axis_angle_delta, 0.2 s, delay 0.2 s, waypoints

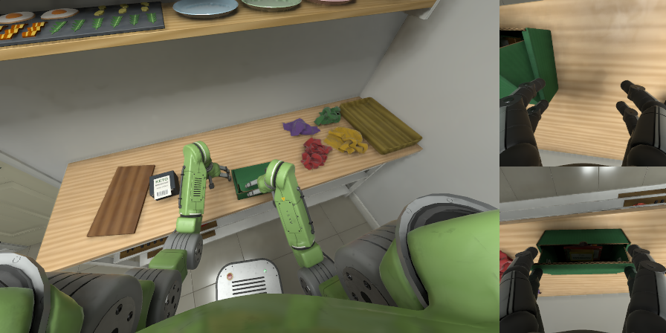R 427 -118 1023, 35 4 -94, -12 99 0, 126, tips 18 -74 147, 18 74 147, -18 75 146, -18 -74 146. L 524 99 962, 14 -11 -98, -12 98 -13, 110, tips 18 63 147, 18 -63 146, -18 -63 147, -18 63 147. Base. Camera 104 -10 1665, 56 -7 -83, -13 -99 0

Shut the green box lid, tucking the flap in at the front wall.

right position: -1.4 -0.1 -3.7; rotation: 0.01 -0.99 -0.12 2.2; thumb: 0.0 0.0 0.0; index: 0.0 0.0 0.0; middle: 0.0 -0.2 0.1; ring: 0.0 0.0 0.0
left position: 8.2 -4.3 -0.7; rotation: 0.48 -0.86 0.16 1.1; gripper: 11.0; thumb: 0.0 0.0 0.0; index: 0.0 0.0 0.0; middle: 0.0 0.0 0.0; ring: 0.0 0.0 0.0
base: 0.0 0.0 0.0
